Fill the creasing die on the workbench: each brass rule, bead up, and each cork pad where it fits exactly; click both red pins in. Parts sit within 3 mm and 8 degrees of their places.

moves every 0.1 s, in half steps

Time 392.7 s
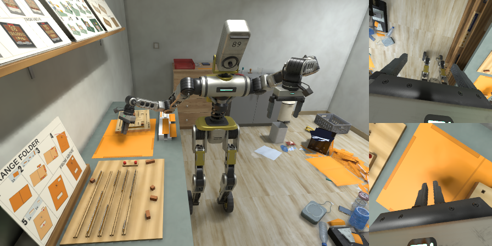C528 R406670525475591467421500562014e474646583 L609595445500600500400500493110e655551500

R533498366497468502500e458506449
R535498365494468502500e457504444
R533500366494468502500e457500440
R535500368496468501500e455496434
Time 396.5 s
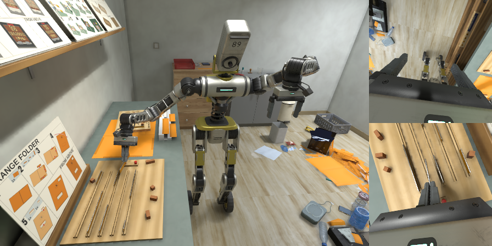C528 R425666458495586449401500511003e453643549 L609595445500600500400500493110e655552500

R477500634502528499500e549524596
R478502635503528500500e555520591
R476502637503528500500
R476504637500528500500
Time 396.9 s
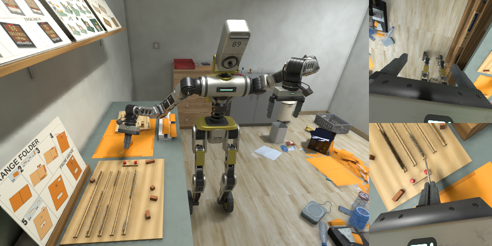C528 R420666487484586452405500531003e464648569 L609595445500600500400500493110e655551500

R478502635500528500500
R479502637502528499500
R479502637502528499500e568500559
R477502638500528500500
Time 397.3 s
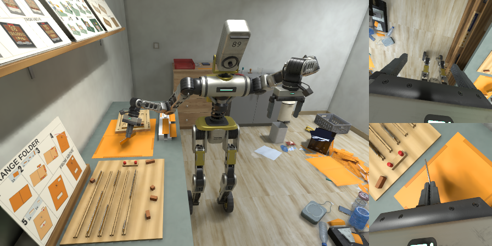C528 R416666516475586456413500549003e478648584 L609595445500600500400500493110e655551500

R478502635500528500500
R478502635500528500500
R478502635500528500500e550488535
R478502635502528499500e542488528
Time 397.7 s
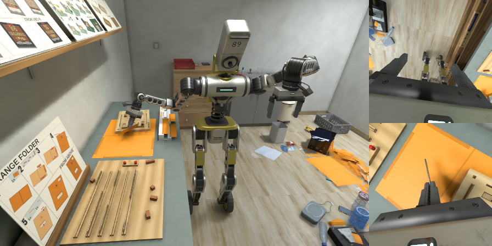C528 R411666545467586462425500566003e490646593 L609595445500600500400500493110e655552500

R479500634502528499500e535484526
R478500635501528502500e528482524
R479500637501528502500e523480523
R481500636500528500500e513480520
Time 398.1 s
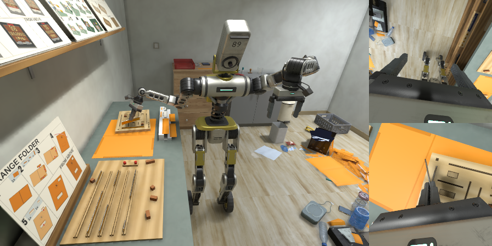C528 R407666574460586470440500580003e497642598 L609595445500600500400500493110e655551500

R479500634500528500500e505478519
R479502634502528499500e496476518
R481500636503528500500e489472519
R481500636501528502500e482470519
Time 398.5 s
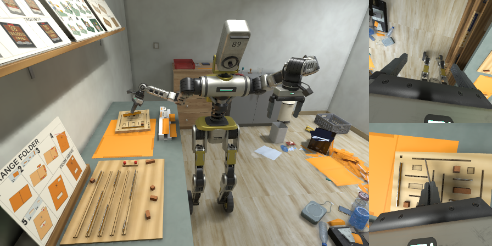C528 R402666603455587478458501591003e496637602 L609595445500600500400500493110e655551500

R479500634500528500500e472468516
R479506630502526499500e464466512
R481512620503524500500e459466509
R487524588503520500500
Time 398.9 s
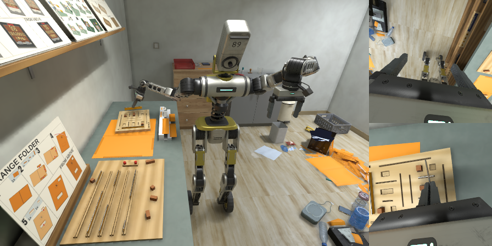C528 R398668631452587487475501597003e489629605 L609595445500600500400500493110e655552500

R491532554501516502500
R495526524
R498516507
R500508500502500499500
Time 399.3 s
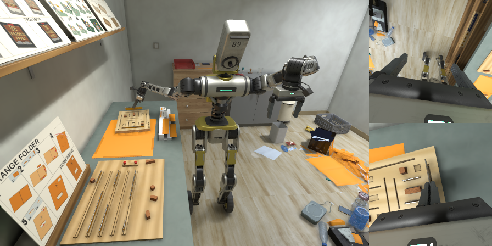C528 R397673638450586491482500598003e486629605 L609595445500600500400500493110e655551500

hold
hold
R500500500
hold
hold
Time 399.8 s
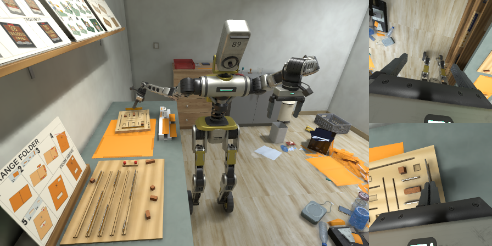C528 R397673638451587491482500598003e486629604 L609595445500600500400500493110e655551500

R503506498501500494500
R506512498501500492500
R504516499502500493500
R502514499500500497500
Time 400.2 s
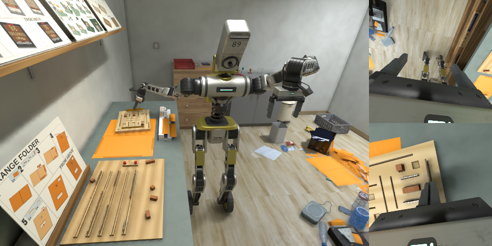C528 R398676638455589492482500598003e485628604 L609595445500600500400500493110e655551500

R499510498
R500508500
R500506503
R499502506
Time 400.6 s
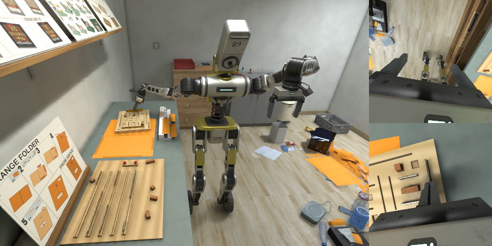C528 R398677638454589491482500598003e484628604 L609595445500600500400500493110e655551500

R498502507
R498502507
R497502502
R494502499502502499500
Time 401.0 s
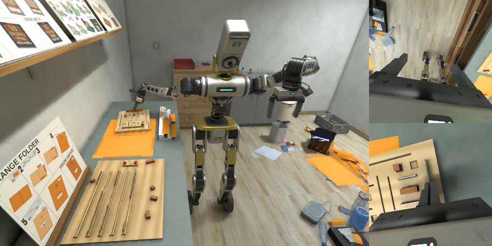C528 R398678639455589491482501598003e483628604 L609595445500600500400500493110e655551500

R495504496
R495504496500500503500
R498506497499500506500
R499510498499500508500
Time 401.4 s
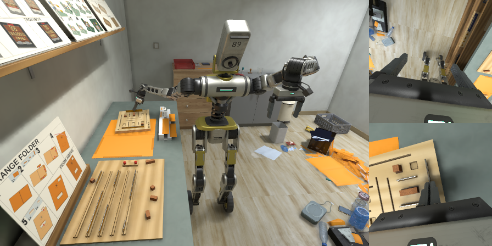C528 R397679638453588492483500598003e483628604 L609595445500600500400500494110e655551500

R500512497
R502512499498500504500
R502508499
hold
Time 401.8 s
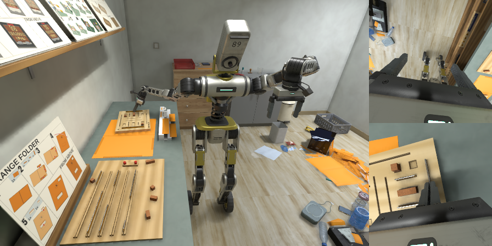C528 R397681638451587491482500598003e484630603 L609595445500600500400500493110e655551500

hold
R499500498500500500512
hold
R500500500
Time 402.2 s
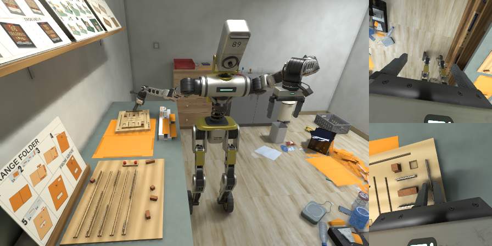C528 R397681638451587491482500598015e484630603 L609595445500600500400500493110e655551500

hold
R500496500
R500476497
R503454488e515498506
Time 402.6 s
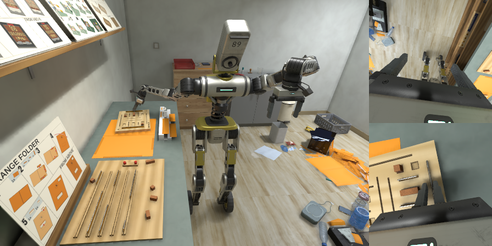C528 R397677637451587491482500598015e485630603 L609595445500600500400500493110e655551500

R512448450500496500500e535514503
R520454411500492500500e553526500
R526472382500488500500e555536493
R529490370499486498500e549540485
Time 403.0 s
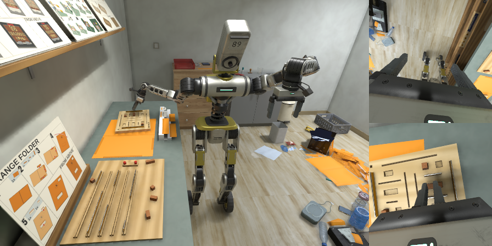C528 R402669618451587488476499597015e495635603 L609595445500600500400500493110e655551500

R529500364499486498500e543538480
R529500364497488500506e536534478
R531500366497488500500e527534477
R531502366499486498506e519532475
